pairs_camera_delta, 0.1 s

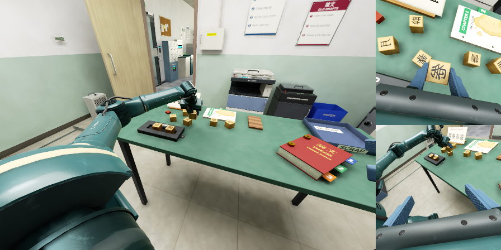R 302 51 198, -58 4 81, 79 -23 57, 110. L 34 -73 737, 16 38 91, 96 14 -23, 42. Base. Camera 442, 0 -85 -53

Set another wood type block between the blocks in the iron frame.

R: position x=+0 y=+0 z=+1 rotation rx=-0.1 ry=+0.0 rz=+0.0 | L: position x=+0 y=+0 z=+1 grip=-10 | base forward=+24 left=+30 turn_left=+0.0
